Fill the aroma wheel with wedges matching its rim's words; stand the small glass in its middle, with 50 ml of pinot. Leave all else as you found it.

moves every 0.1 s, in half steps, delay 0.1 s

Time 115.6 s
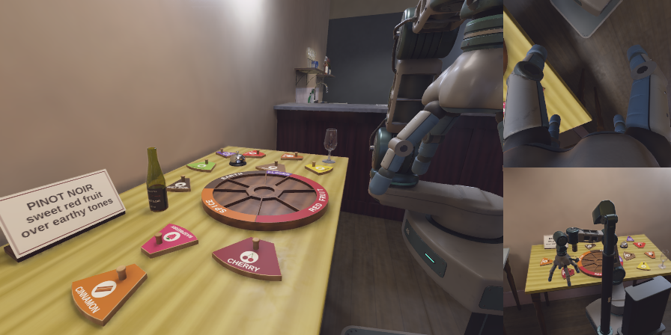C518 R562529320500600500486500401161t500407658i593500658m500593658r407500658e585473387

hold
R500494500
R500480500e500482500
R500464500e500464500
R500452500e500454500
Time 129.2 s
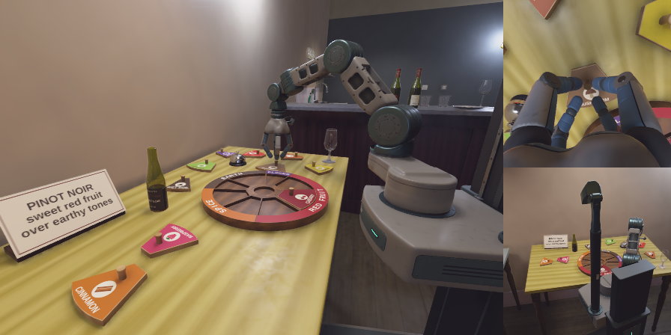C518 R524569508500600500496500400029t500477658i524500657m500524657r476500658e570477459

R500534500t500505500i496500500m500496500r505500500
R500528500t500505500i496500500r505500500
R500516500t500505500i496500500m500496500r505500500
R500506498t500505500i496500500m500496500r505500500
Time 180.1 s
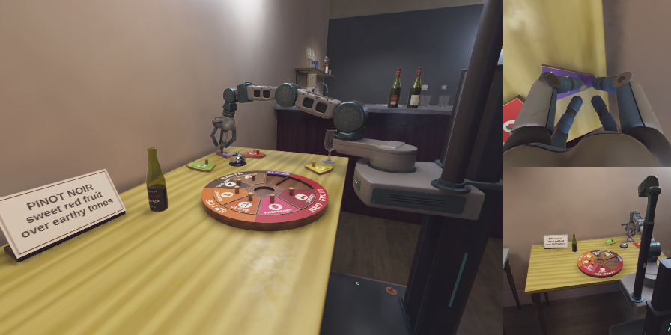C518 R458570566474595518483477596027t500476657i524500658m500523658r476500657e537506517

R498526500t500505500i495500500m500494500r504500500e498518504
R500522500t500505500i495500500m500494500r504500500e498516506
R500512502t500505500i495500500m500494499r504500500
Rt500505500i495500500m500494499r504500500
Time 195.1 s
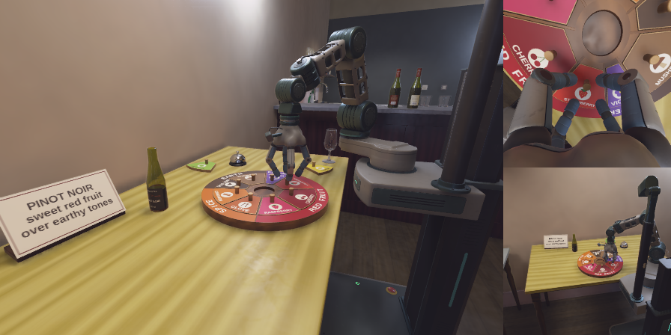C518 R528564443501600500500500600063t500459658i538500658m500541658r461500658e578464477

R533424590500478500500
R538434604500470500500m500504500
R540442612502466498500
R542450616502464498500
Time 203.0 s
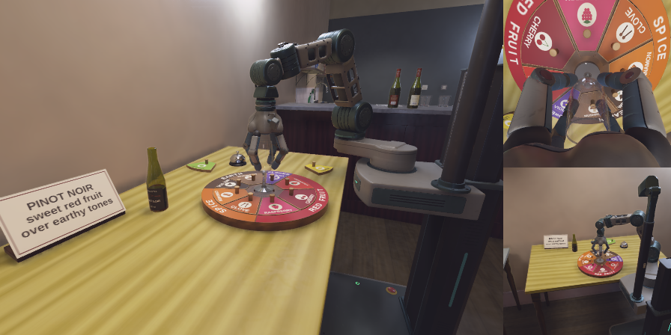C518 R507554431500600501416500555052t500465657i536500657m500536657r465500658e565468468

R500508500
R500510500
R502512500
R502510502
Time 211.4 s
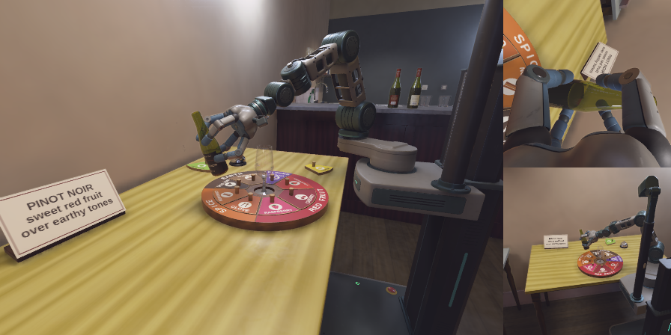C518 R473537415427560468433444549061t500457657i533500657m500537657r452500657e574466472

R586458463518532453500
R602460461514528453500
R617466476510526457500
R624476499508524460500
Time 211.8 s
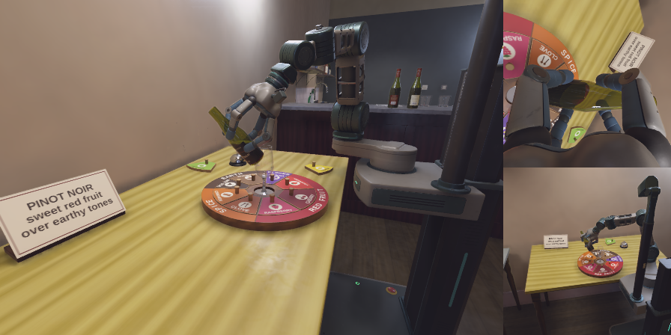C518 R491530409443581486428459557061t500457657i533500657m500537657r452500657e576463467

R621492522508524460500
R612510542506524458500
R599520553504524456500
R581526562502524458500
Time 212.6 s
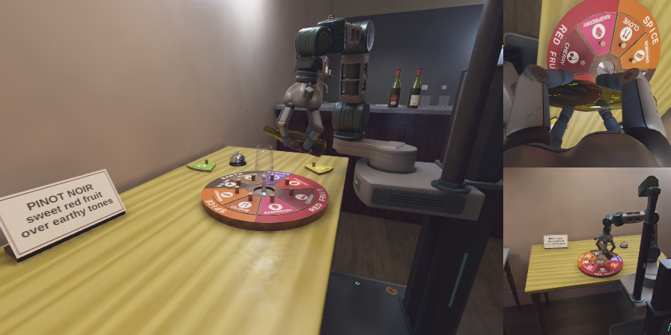C518 R530537426489599501436492576061t500457657i533500657m500537657r452500657e585460477

R515508513500500496500
hold
R502500502i473500488m501470487r530500490
Rm501470487
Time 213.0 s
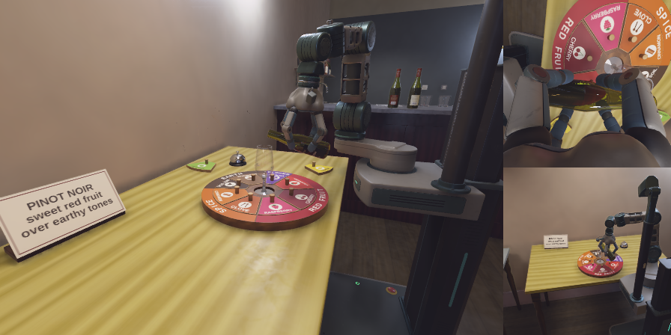C518 R533539429491600500436494577061t500457657i533500657m500537657r452500657e587460480

Rm501470487
R500500500500500496500m501470487
R498506500500500492500m501470487
R496510500499500488500m502470487
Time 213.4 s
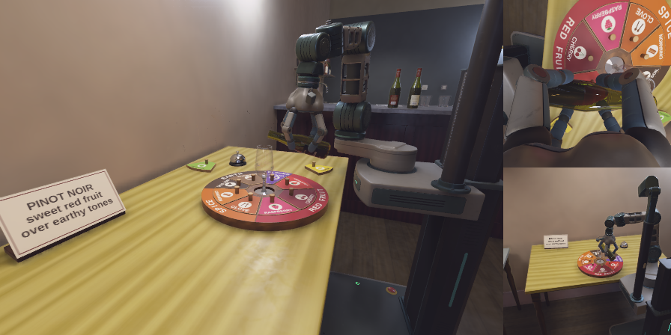C518 R533539429493600500436495577061t500457657i533500657m500537657r452500657e587460479

R496506500499500484500m502470487
R500502500497500480500t500518495m502470487
R500498498497500482500m502470487
R498494500499500484500m502470487
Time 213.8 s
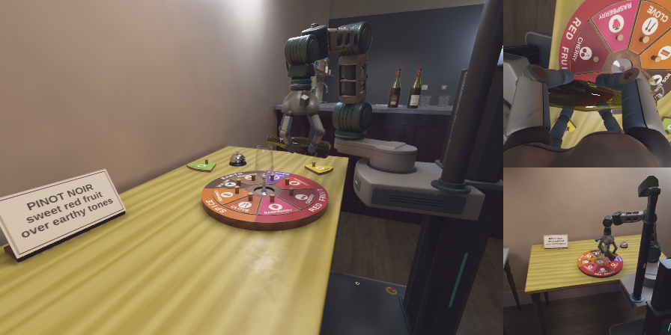C518 R533540428505600499436504577061t500457657i533500657m500537657r452500657e582461477

R498492500499500486500m502470487
R498494502499500490500m502470487
R500496502m502470487e488512501
R502496502500500496500t500520493i471500486m500469486r531500490e492508502
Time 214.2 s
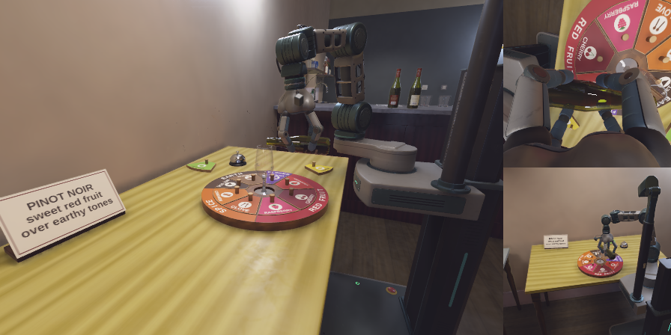C518 R533539428513599499436509577061t500457657i533500657m500537657r452500657e577462475

R502498502
hold
hold
R502496500498500498500
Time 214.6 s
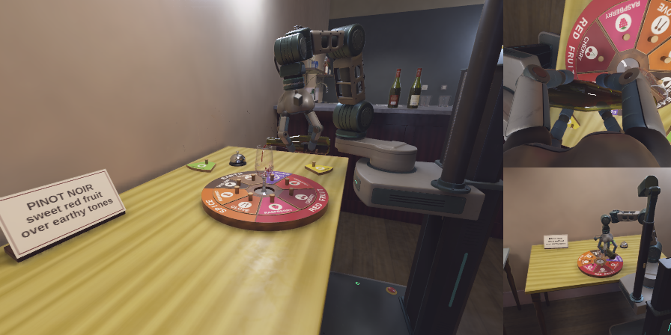C518 R533539428515599499437510577061t500457656i533500657m500537657r452500657e576463475

R500496500
R498498500500500498500
hold
hold
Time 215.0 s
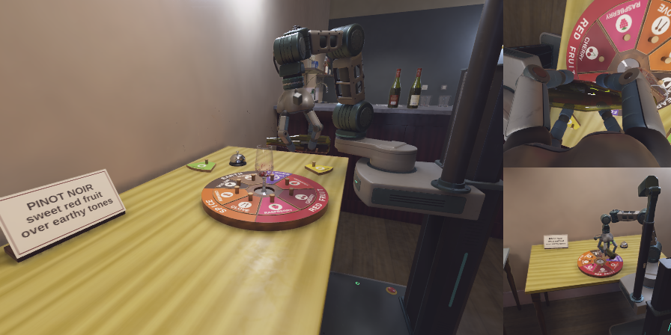C518 R533539429516599498437511577061t500457656i533500657m500537657r452500657e575463475

R500498500500500498500
hold
R500498500500500498500
hold
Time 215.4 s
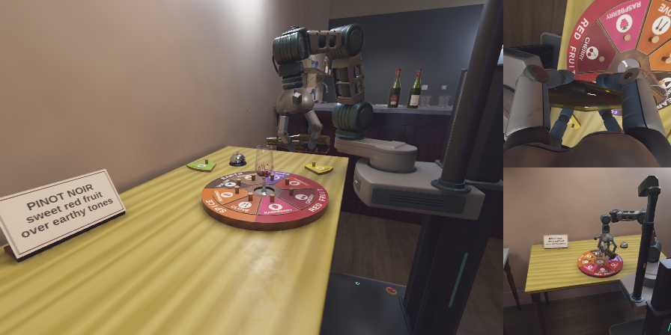C518 R533539428517599498437512577061t500457656i533500657m500537657r452500657e574463475

R500498500500500498500
hold
R500498502500500498500
hold
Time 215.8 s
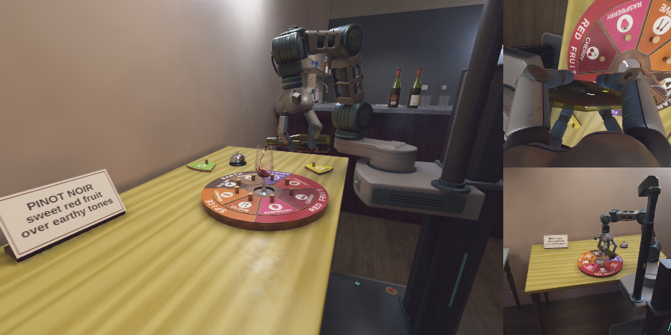C518 R533538428518598498437513577061t500457656i533500657m500537657r452500657e574463475

hold
hold
hold
hold
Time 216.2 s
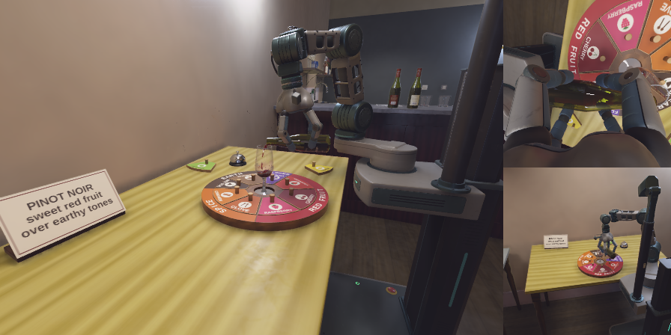C518 R533538429518598498437513577061t500457656i533500657m500537657r452500657e573463475

R500500500
hold
hold
hold
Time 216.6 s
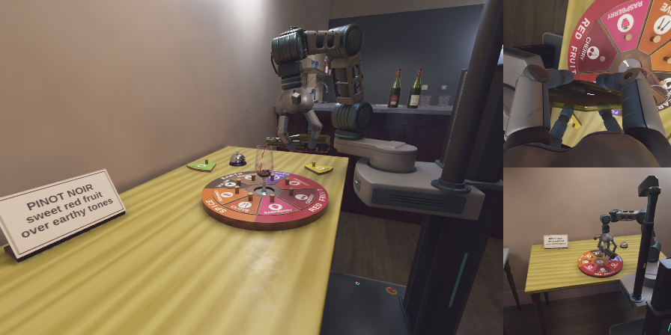C518 R533538429518598498437513577061t500457656i533500657m500537657r452500657e573463475

hold
hold
hold
R500498500500500498500
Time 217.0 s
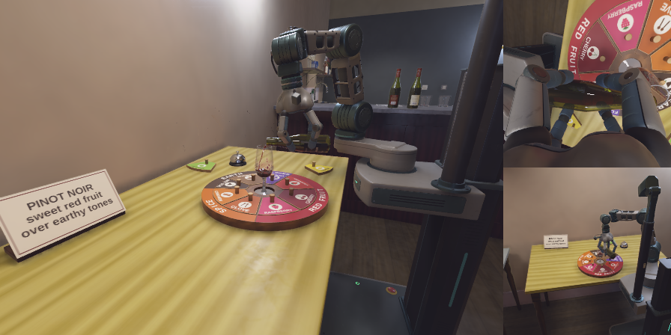C518 R533538429518598498437513577061t500457656i533500657m500537657r452500657e573463475

hold
R500498500500500498500
R500498500500500498500
R500498500
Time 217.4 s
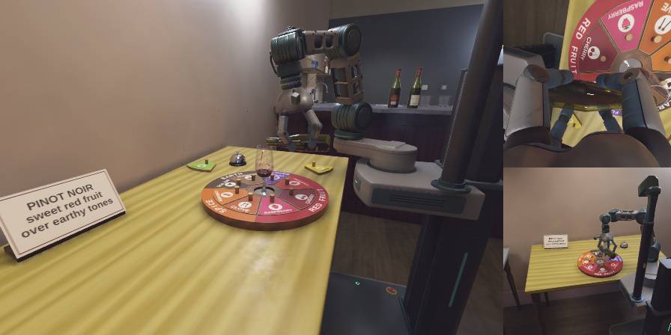C518 R533538429519598498437514577061t500457656i533500657m500537657r452500657e572463474

R500498500500500498500
hold
R500498500500500498500
hold
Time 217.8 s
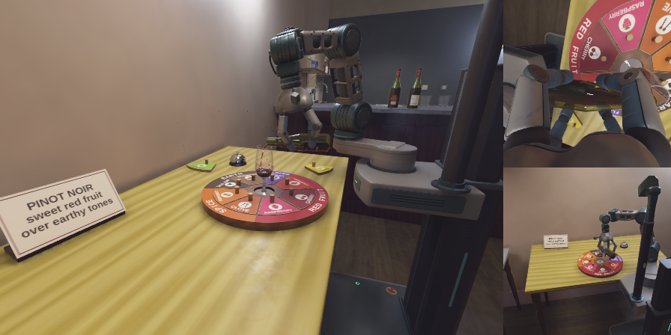C518 R533538428520598498437514577061t500457656i533500657m500537657r452500657e572463474

hold
hold
hold
hold
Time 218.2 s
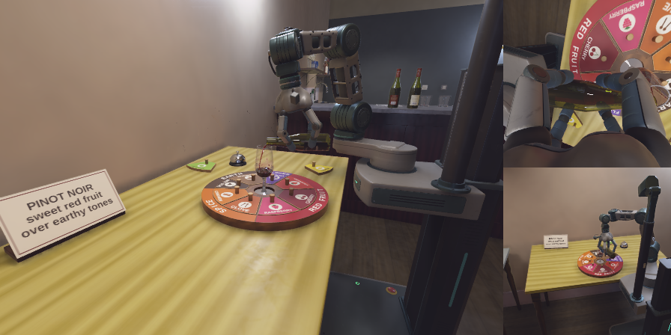C518 R533538429521598498438515577061t500457656i533500657m500537657r452500657e571463474

hold
hold
hold
hold
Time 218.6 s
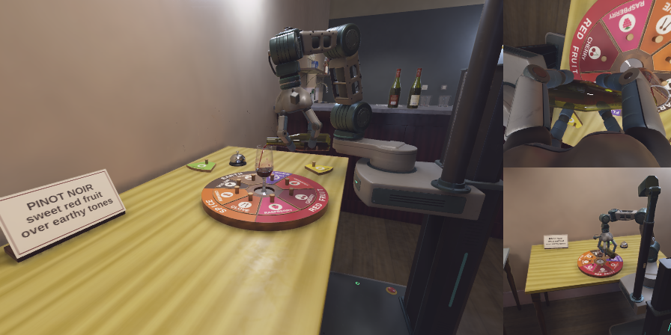C518 R533538428521598498438515577061t500457656i533500657m500537657r452500657e571463474

hold
hold
hold
hold
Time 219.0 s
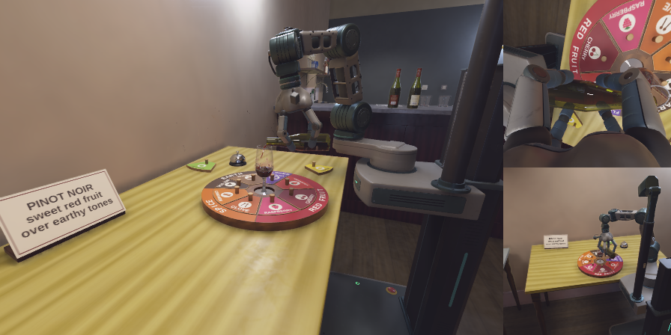C518 R533538429521598498438515577061t500457656i533500657m500537657r452500657e571463474

hold
hold
hold
hold
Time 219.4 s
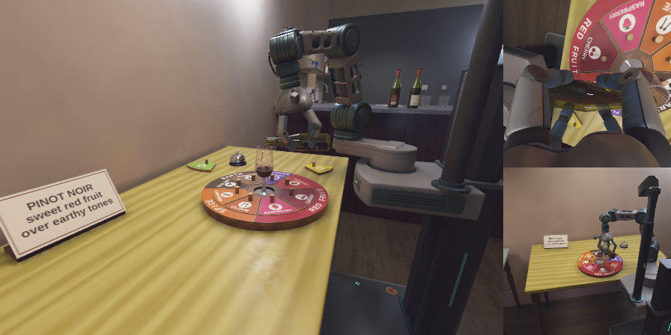C518 R533538429521598498438515577061t500457656i533500657m500537657r452500657e571463474

hold
hold
hold
hold
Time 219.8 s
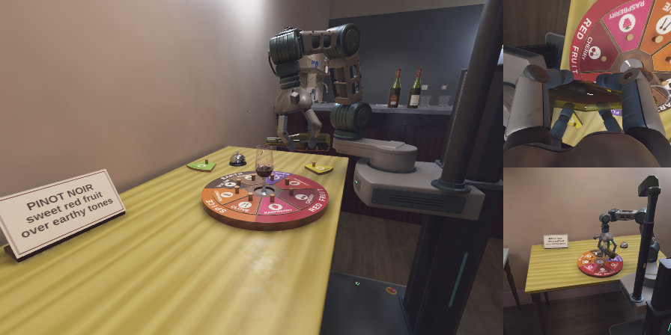C518 R533538428521598498438515577061t500457656i533500657m500537657r452500657e571463474

hold
R500504500500500508500
R502510500501500516500
R506510500501500522500
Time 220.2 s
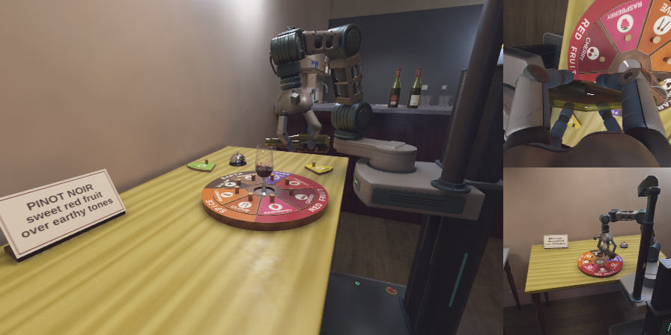C518 R533539428517599498437512577061t500457656i533500657m500537657r452500657e573463474

R504508500501500528500
R502502500503500528500
R502496504503500524500
R498496502503500516500
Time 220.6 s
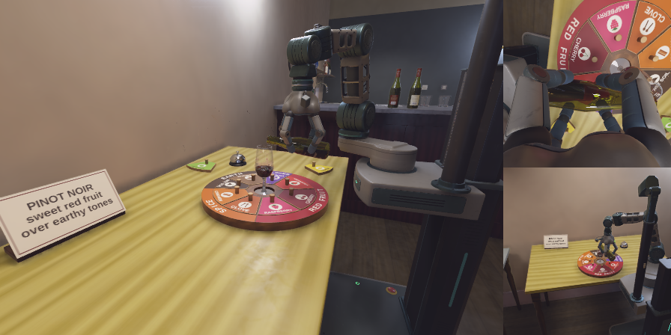C518 R533540428497600500436498577061t500457656i533500657m500537657r452500657e585461478

hold
R500498500
hold
hold
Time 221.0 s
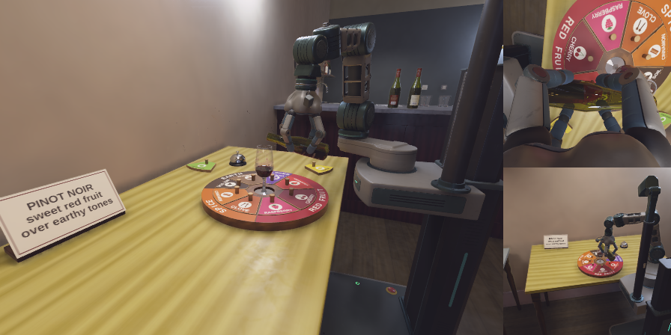C518 R533540429494600501436496577061t500457656i533500657m500537657r452500657e586461478

hold
hold
hold
hold
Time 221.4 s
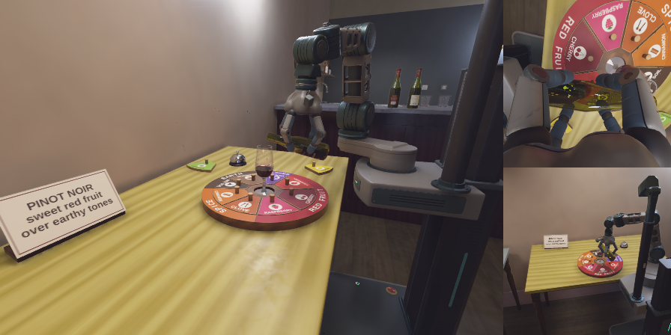C518 R533540429494600501436496577061t500457656i533500657m500537657r452500657e586461478

hold
hold
hold
hold
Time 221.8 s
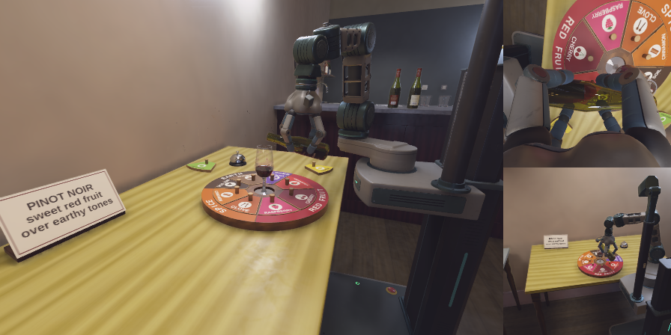C518 R533540429494600501436496577061t500457656i533500657m500537657r452500657e586461478

hold
hold
hold
hold
